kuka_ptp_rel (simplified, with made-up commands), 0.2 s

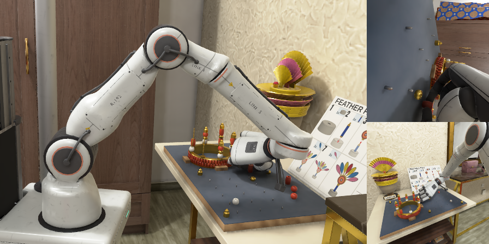R joints -8 33 97 -90 -103 13, 553 304 33, 24 78 -58, -95 30 0, 1, tips 25 50 154, 25 82 157, 9 62 92, -14 58 82, -30 58 74. Torso joints 367. Camera 378 -963 527, -4 96 -27, 100 6 6

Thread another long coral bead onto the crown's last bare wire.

PTP_REL {A1 -0.01, A2 -1.13, A3 -0.26, A4 0.37, A5 -1.00, A6 1.64}
GRIP(0.0)
SET_middle({middle_x 0.0, middle_y 1.2, middle_z -1.0})
SET_ring({ring_x 0.1, ring_y 1.1, ring_z -1.5})
